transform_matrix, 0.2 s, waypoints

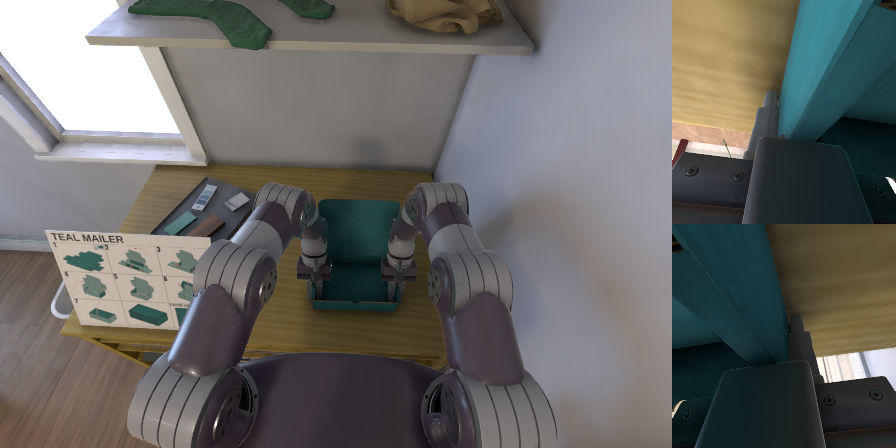R 391 -158 26, -46 0 -89, 2 -100 0, 13. L 387 82 25, -45 0 -89, -1 -100 0, 14. Base. Head 2 54. Camera 10 2 899, 59 2 -80, 4 -100 0
right matrix: 0.888 0.015 -0.460 0.391 0.015 -1.000 -0.004 -0.158 -0.460 -0.003 -0.888 0.026; gripper: 0.013
left matrix: 0.891 -0.011 -0.454 0.387 -0.010 -1.000 0.004 0.082 -0.454 0.001 -0.891 0.025; gripper: 0.014
base: 0.000 0.000 0.000
head: 0.041 0.936

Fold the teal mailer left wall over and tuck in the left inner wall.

right matrix: 0.858 -0.001 -0.514 0.387 0.001 -1.000 0.003 -0.158 -0.514 -0.003 -0.858 0.020; gripper: 0.007
left matrix: 0.860 -0.007 -0.510 0.381 -0.005 -1.000 0.004 0.083 -0.510 -0.001 -0.860 0.015; gripper: 0.009
